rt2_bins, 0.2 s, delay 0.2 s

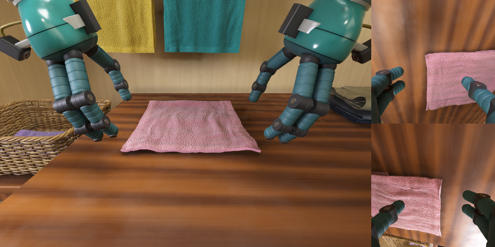R 448 -128 863, 21 29 -93, -97 0 -22, 88, tips 0 -52 145, 12 52 146, -12 52 146. L 446 112 867, 21 -30 -93, 98 -1 22, 88, tips 0 53 146, 12 -52 146, -12 -51 147. Base. Head 0 24. Camera 190 0 955, 91 0 -41, 0 -100 0

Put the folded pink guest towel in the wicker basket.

0 140 131 128 119 134 127 78 128 128 128 128 128 128 128 128 128 140 125 128 137 134 130 77 128 128 128 128 128 128 128 128 128 128 128 128 128 128
